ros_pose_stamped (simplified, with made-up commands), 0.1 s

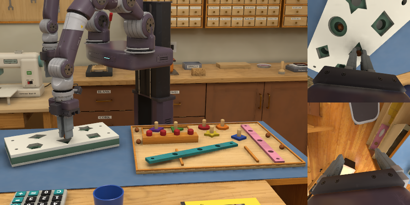R 324 -133 167, 0 0 -100, 0 100 0, 94. L 477 352 68, -1 0 -100, -36 93 0, 17. Base. Camera 925 1454 501, -57 -77 -27, -80 60 0
right_pose: {position: {x: 0.3242, y: -0.1331, z: 0.1667}, orientation: {x: 0.000, y: -1.000, z: 0.001, w: 0.001}}
right_gripper: {position: 0.0940}
left_pose: {position: {x: 0.4765, y: 0.3521, z: 0.0677}, orientation: {x: 0.183, y: -0.983, z: 0.000, w: 0.004}}
left_gripper: {position: 0.0169}
base: {forward: 0.0000, left: 0.0000, turn_left: 0.000}

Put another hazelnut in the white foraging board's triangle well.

right_pose: {position: {x: 0.3238, y: -0.1327, z: 0.1668}, orientation: {x: 0.000, y: -1.000, z: 0.001, w: 0.000}}
left_pose: {position: {x: 0.4803, y: 0.3496, z: 0.0571}, orientation: {x: 0.184, y: -0.983, z: 0.002, w: 0.000}}
left_gripper: {position: 0.0134}
